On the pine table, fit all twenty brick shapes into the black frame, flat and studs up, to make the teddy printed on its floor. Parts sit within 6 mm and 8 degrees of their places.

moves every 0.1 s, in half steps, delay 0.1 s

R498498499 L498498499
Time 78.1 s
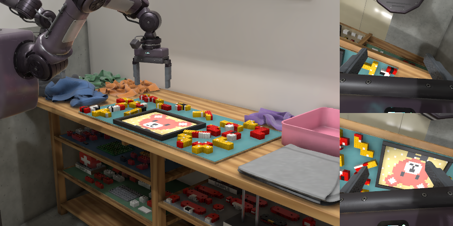C516 R484583631500600500412500547110e445502567 L384583678500600500412500547110e309489690

R496494499 L498494499
R496484499e501486503 L496484499e502486501
R496470499e504470501 L496472499e504470501
R496458499e503460503 L496460499e504460501
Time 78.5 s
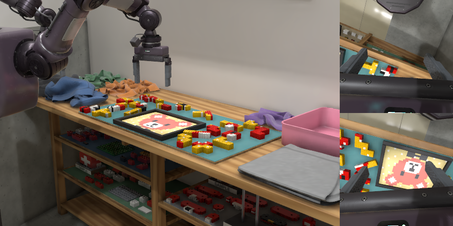C516 R484580631500600500412500547110e444499567 L384580678500600500412500547110e308486689

R498450499e500456504 L496450499e501458498
R498448499e499456504 L498448499e500458496
R496454499e500458504 L498454499e501460498
R498458499e501460503 L498460499e503460499
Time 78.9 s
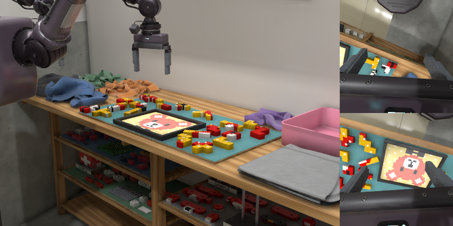C516 R484570631500600500412500547110e444491567 L384570678500600500412500547110e308479689

R498460499e503460503 L498462499e504460501
R498460499e503460503 L496462499e504460501
R496458499e503460503 L496460499e502460501
R496458499e503460503 L496458499e502460501
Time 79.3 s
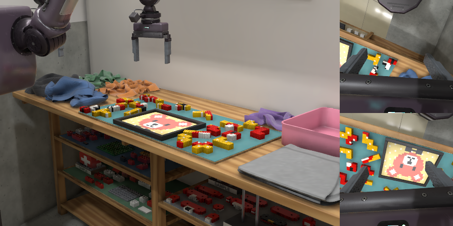C516 R484560631500600500412500547110e444480567 L384560678500600500412500547110e308467689

R496458499e503460503 L498460499e504460501
R498460499e503460503 L498462499e504460501
R498466499e506462502 L496466500e506462502
R496476499e508468501 L496476499e507466505
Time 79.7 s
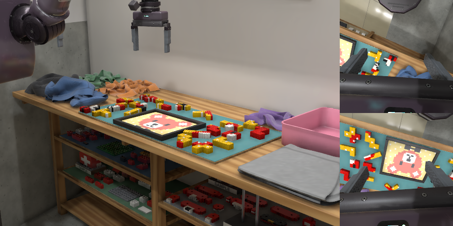C516 R484552631500600500412500547110e444471567 L384552678500600500412500547110e308458689

R496488500 L498488499
hold
hold
hold
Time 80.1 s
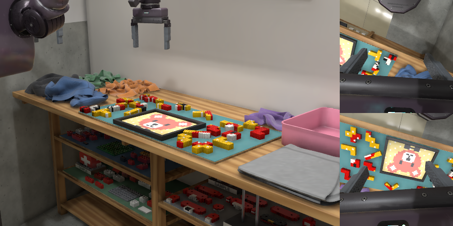C516 R484551631500600500412500547110e445469567 L384550678499600500412500547110e309456690

hold
hold
B502496497
B506487491
B511478484
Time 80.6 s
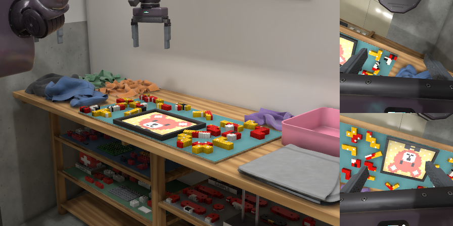C516 R485550629500600500412500548110e447469565 L386550678500600500412500548110e312456690

B515469478
L508500496 B519461473
B521454468
B523450465
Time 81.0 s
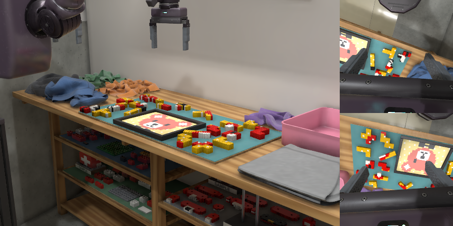C516 R503550619500600500416500554110e457469560 L407550674500600500416500554110e329456691

B524447463
B525446462
B524446462
B523448463
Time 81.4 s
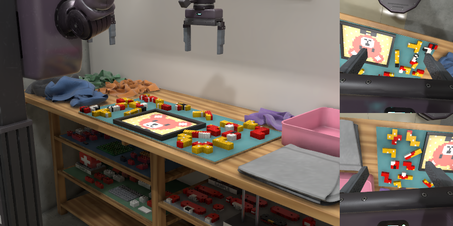C516 R529551598500600500423500563110e475469545 L440550664500600500423500563110e364456690

R494496499 B522452466
B520458470
B517465475
B513473480
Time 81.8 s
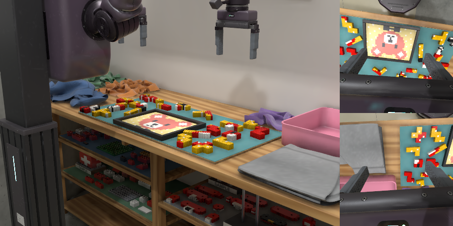C516 R551551576499600500430500572110e494469526 L471550651499600500430499572110e401456685

B509482487
B504491493
hold
hold
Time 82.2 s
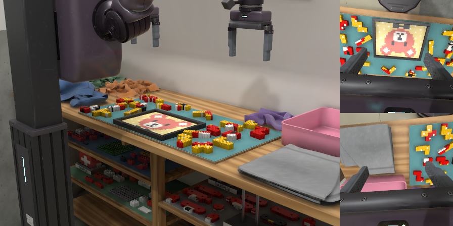C516 R556551570500600500432500574110e497469522 L477550648499600500432500573110e408456683

hold
hold
hold
hold
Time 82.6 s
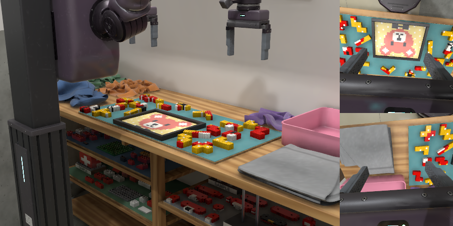C516 R555550570500600500432500573110e497469523 L476550648500600500432500573110e409456683

hold
hold
hold
hold
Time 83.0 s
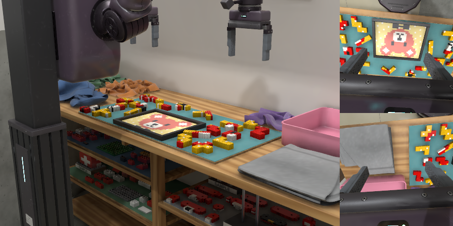C516 R555550570500600500432500573110e497469522 L476550648500600500432500573110e409456683

E510503
E535509
E568517
E597525
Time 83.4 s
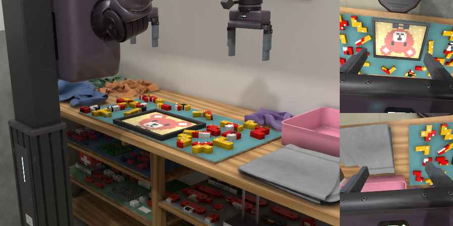C516 R555550570500600500432500573110e497469522 L477550648500600500432500573110e409456683

E614529
E614529
E595525
E562516
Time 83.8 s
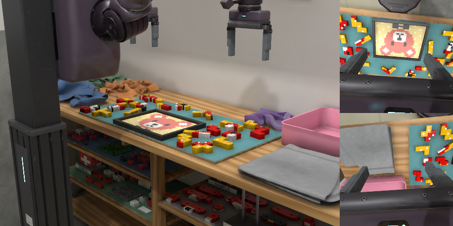C516 R555550570500600500432500573110e497469522 L476550648500600500432500573110e409456683

hold
hold
hold
hold
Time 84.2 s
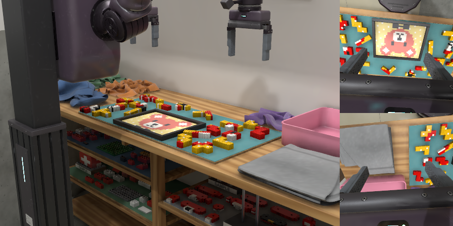C516 R555550570500600500432500573110e497469522 L477550648500600500432500573110e409456683

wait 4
R498500496
R500502492503500500500
R500506489506502500500
R501510484508502500500e502522477
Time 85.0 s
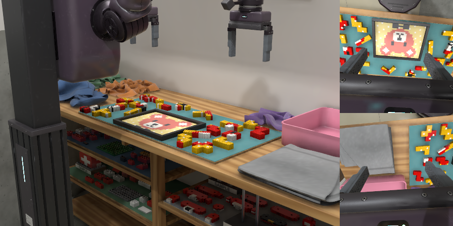C516 R556551569500600502433498574110e497471521 L477550648500600500432500573110e409456683

R501512482510500501500e502528472
R502516480510500501500e502532472
R502522480510500501500e503538470
R501528484513500501500e503542467
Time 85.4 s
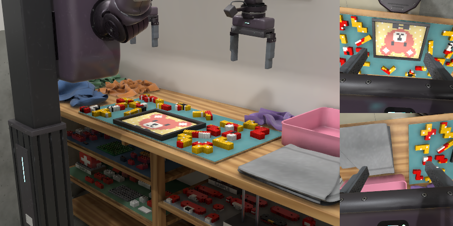C516 R557556564499599510433492574110e496478514 L477550648500600500432500573110e409456683

R498534487514498502500e504548466
R497540492514494502500e510554468
R494546497516492504500e513560471
R493550505516490504500e515564475
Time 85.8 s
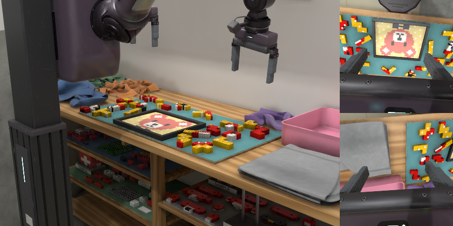C516 R557565562496597522430481569110e497490506 L477550648500600500432500573110e409456683

R492552514513488504500e520566481
R491554524513484504500e528568488
R490554534514480502500e529568492
R488552543511476502500e535564500
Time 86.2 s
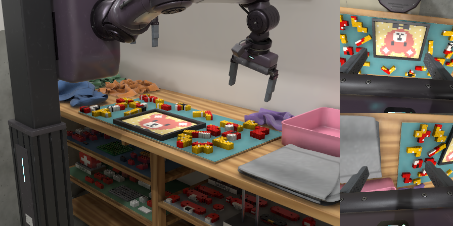C516 R556577568489594532423472558110e502505503 L477550648500600500432500573110e409456683

R485550549510474501500e539560508
R485546554507470498500e542554514
R487540556506468497500e546546524
R487536556504468496500e546542526
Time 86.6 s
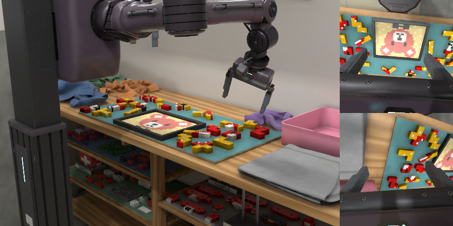C516 R553588579482592534412469537110e511517506 L477550648500600500432500573110e409456683

R489530556503466494500e549534532
R492522553500464492500e548522539
R495518547497464489500
R497514538495464487500
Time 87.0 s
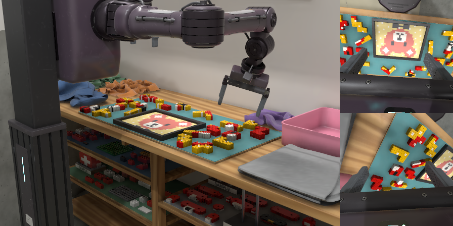C516 R552594591479594528404475511110e521522514 L477550648500600500432500573110e409457683

R503508532494466486500e538502538
R507504528492468485500e534488540 Le508498500
R511500521491470483500e530482536
R519494515488468481500e528474540
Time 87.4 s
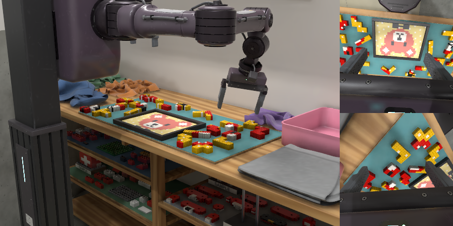C516 R553596597482596520402483492110e527522520 L477550648500600500432500573110e409456683

R519490509488472483500e524472536
R516492504488478486500e518474528
R517490499488480486500e515476525
R518488498490484488500e512476522
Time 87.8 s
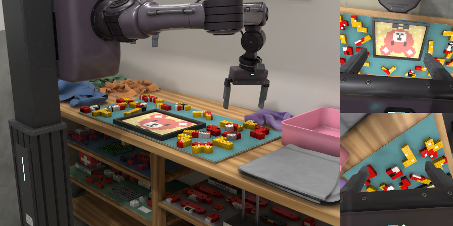C516 R558594598492599507405494470110e533515528 L477550648500600500432500573110e409456683

R517488497491486489500e509478519
R514488497493490490500e506482514
R511490497495492493500e505486513
R506492497497494494500e503488511
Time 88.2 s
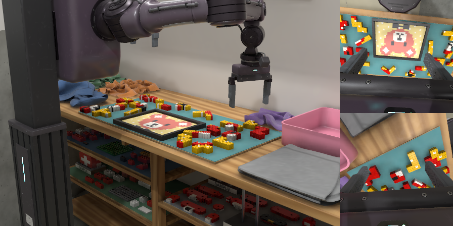C516 R562592598499600501407499462110e534511531 L477550648500600500432500573110e409456683

R501494499
hold
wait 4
R494498500
hold
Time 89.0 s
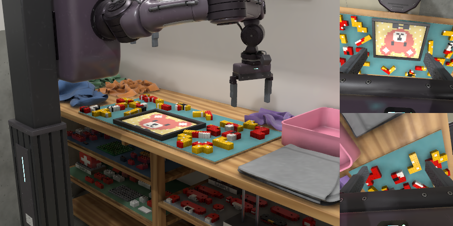C516 R563592597500600500408500461110e534511531 L477550648500600500432500573110e409456683

R496496499
hold
R497498500
hold
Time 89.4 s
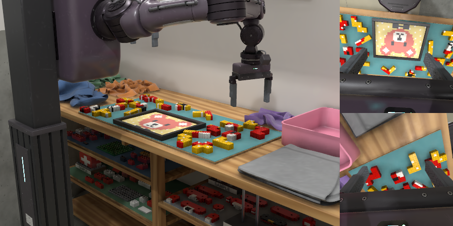C516 R562592597500600501408500461110e534511531 L477550648500600500432500573110e409456683

L499498501500498500500
L500498506499492499500
L505496510498482496500
L508494515497474494500
L512492522495466493500
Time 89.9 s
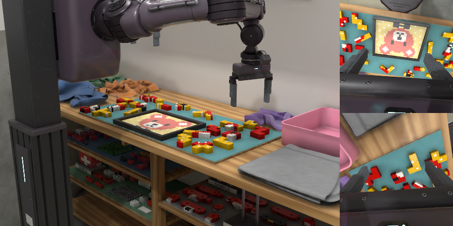C516 R563592597500600501408500461110e534511531 L478550649501600499427501568110e409457684

L514490529494456492500
L517490535493448490500
L519490542490442490500
L517490549488434492500
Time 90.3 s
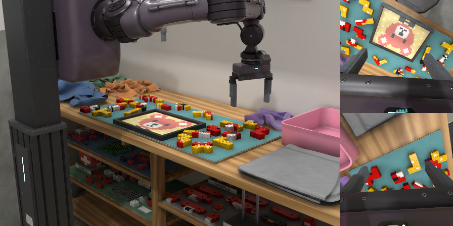C516 R562592597500600501408500461110e534511531 L482548656509600495407510535110e405461692

L515492557488426492500
L514496565486420492500
L510500572484416494500
L505504580483410495500
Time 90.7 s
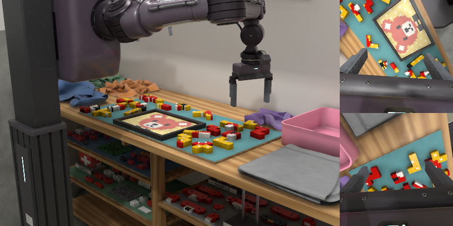C516 R563592597500600501408500461110e534511531 L486547670518598493404516476110e400467702

L498508585481406496500
L491516590480402498500
L482522593479400499500
L474528596477398501500
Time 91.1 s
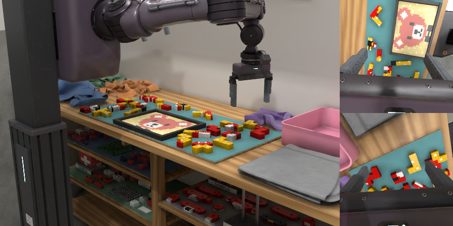C516 R562592597500600501408500461110e534511531 L486550690525597494447509416110e393477711

L464536595478398504500
L455542592479398505500
L448546588480398506500
L440550583482400508500
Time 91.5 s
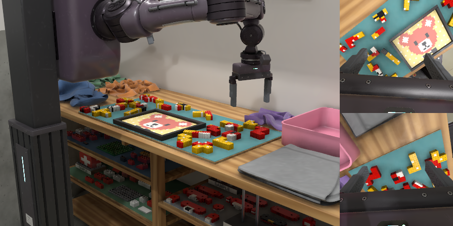C516 R562592597500600501408500461110e534511531 L479557708526597497513493401110e386485716

L432554576482402508500
L426556568483406509500
L423556560485412510500
L423554551488416510500
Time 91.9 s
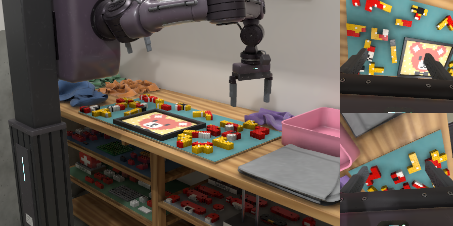C516 R562592598500600500408500461110e534511531 L463571727519598501583484446110e375498719

L424552544491422513500
L425548534492428512500
L429544527493436510500
L434540521495444512500
